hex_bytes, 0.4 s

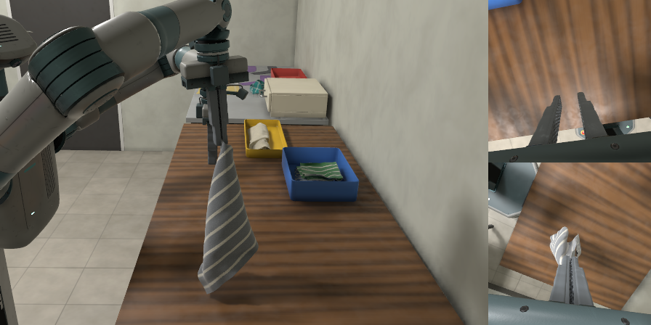R -43 319 927, 9 100 0, 94 -8 34, 2. L -79 489 1249, 0 100 0, 0 0 -100, 30. Base. Camera 676, 1 37 93, 100 -2 0

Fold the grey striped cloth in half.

A78AA36907A27D0701FFF7BC71D822800800800C38800800800
